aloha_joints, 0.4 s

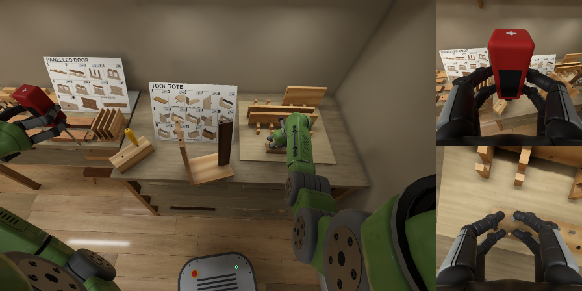R joints 21 20 20 43 31 -80 85, 621 -369 844, 31 2 -95, 8 -100 0, 14, tips 19 -15 147, 18 15 147, -18 14 146, -18 -14 146. L joints 52 -26 78 83 99 -112 83, 505 371 1286, 88 -32 -34, -34 -94 0, 35, tips 19 25 146, 18 -25 145, -18 -25 145, -18 25 146. Torso joints 828. Base. Camera 104 -9 1663, 55 -7 -83, -13 -99 0
[0.900, -0.458, 1.357, 1.444, 1.736, -1.949, 1.457, 0.27, 0.019, 0.025, 0.146, 0.018, -0.025, 0.145, -0.018, -0.025, 0.145, -0.018, 0.025, 0.146, 0.368, 0.355, 0.357, 0.750, 0.543, -1.393, 1.485, 0.11, 0.019, -0.015, 0.147, 0.018, 0.015, 0.147, -0.018, 0.014, 0.146, -0.018, -0.014, 0.146, 0.828, 0.000, 0.000, 0.000]

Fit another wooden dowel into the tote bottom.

[0.899, -0.458, 1.358, 1.444, 1.736, -1.950, 1.459, 0.16, 0.019, -0.012, 0.128, 0.015, 0.026, 0.112, -0.021, 0.025, 0.113, -0.021, -0.025, 0.116, 0.369, 0.357, 0.354, 0.748, 0.543, -1.389, 1.482, 0.02, 0.019, -0.009, 0.147, 0.018, 0.010, 0.147, -0.018, 0.009, 0.147, -0.018, -0.009, 0.146, 0.828, 0.000, 0.000, 0.000]
